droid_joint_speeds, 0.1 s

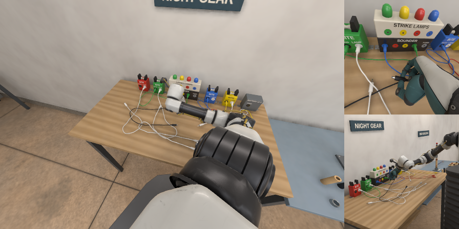R joints -10 55 110 20 -84 122, 398 -524 63, 40 12 -91, -8 -98 -17, 2, tips 18 35 105, 19 58 108, 7 45 62, -10 43 56, -22 42 51. Torso joints 378. Base. Head -51 49. Camera 39 -65 627, 40 -52 -76, -78 -62 1

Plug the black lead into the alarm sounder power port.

[0.10, -0.09, -0.11, -0.02, -0.01, -0.13, 1.00, 0.000, 0.000, 0.000, 0.000, 0.000, 0.000, 0.000, 0.000, 0.000, 0.000, 0.000, 0.000, 0.000, 0.000, 0.000, 0.000, -0.010, 0.007, -0.01, 0.00, 0.00]
